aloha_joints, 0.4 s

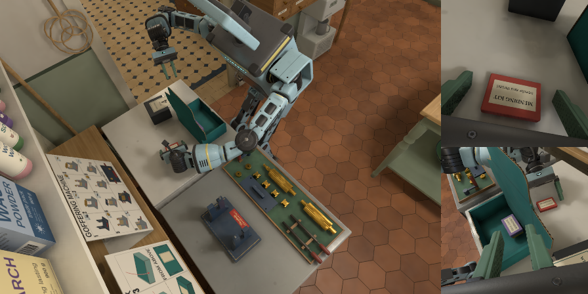R joints 114 72 -64 130 -66 53 -12, 427 -166 261, 29 77 -57, 93 -36 -1, 30. L joints 98 16 -74 49 -56 72 -84, 615 11 19, -18 -80 -57, -97 23 -1, 106. Torso joints 396. Base. Camera 763 751 1108, -26 -45 -85, -77 63 -9
[1.708, 0.273, -1.292, 0.857, -0.977, 1.251, -1.464, 0.97, 1.985, 1.262, -1.125, 2.264, -1.154, 0.931, -0.201, 0.27, 0.396, 0.000, 0.000, 0.000]

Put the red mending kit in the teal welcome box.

[1.708, 0.273, -1.292, 0.857, -0.977, 1.251, -1.464, 0.60, 1.986, 1.261, -1.125, 2.264, -1.155, 0.931, -0.200, 0.27, 0.396, 0.000, 0.000, 0.000]
